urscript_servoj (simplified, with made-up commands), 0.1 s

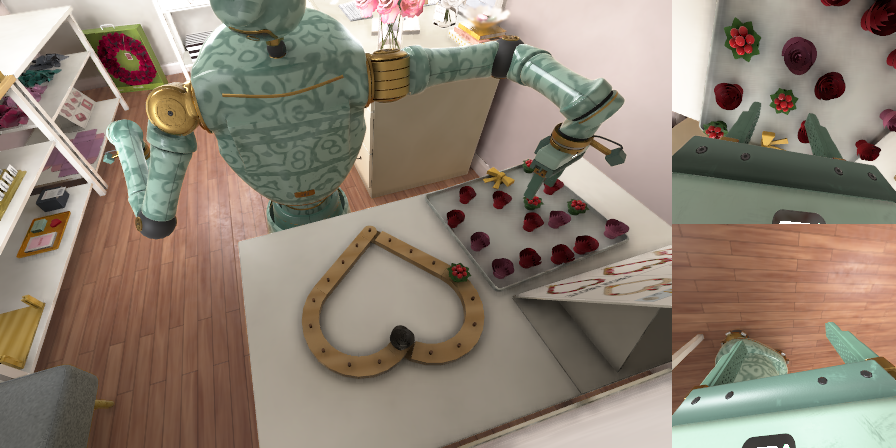R joints 38 27 141 126 88 139 30, -88 -485 698, -17 -6 -98, -93 -32 18, 110. L joints 124 100 -100 107 130 -119 69, 391 546 852, -1 0 -100, 36 -93 0, 63. Torso joints 165. Base. Camera 833 1 1398, -63 8 -77, 20 98 -6
right: servoj([0.6678, 0.4784, 2.4642, 2.2055, 1.5444, 2.4296, 0.5153])
right: rq_move(0)
left: servoj([2.1586, 1.7410, -1.7507, 1.8646, 2.2641, -2.0788, 1.1967])
left: rq_move(109)
set_torso([0.165])
set_base([0.000, 0.000, 0.0000])

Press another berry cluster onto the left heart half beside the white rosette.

left: servoj([2.1571, 1.7408, -1.7514, 1.8647, 2.2603, -2.0768, 1.1948])
set_base([0.000, 0.000, -0.0002])
